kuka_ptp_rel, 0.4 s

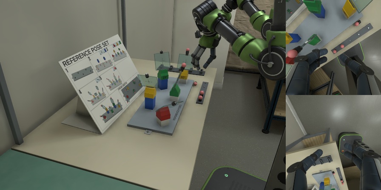R joints 41 -4 119 30 -90 142, 397 -413 181, -4 9 -99, -99 -10 3, 54, tips 0 -36 145, 12 35 146, -12 35 146. L joints -24 -19 131 33 -105 94, 312 76 167, 18 8 -98, -45 -88 -15, 30, tips 0 24 145, 12 -23 146, -12 -23 146. Torso joints 769. Base. Camera -48 1041 550, 51 -72 -47, -82 -57 0

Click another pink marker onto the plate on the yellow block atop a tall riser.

R: GRIP(54.6)
L: PTP_REL {A1 0.37, A2 3.06, A3 -15.34, A4 4.43, A5 3.21, A6 -7.45}
L: GRIP(29.7)
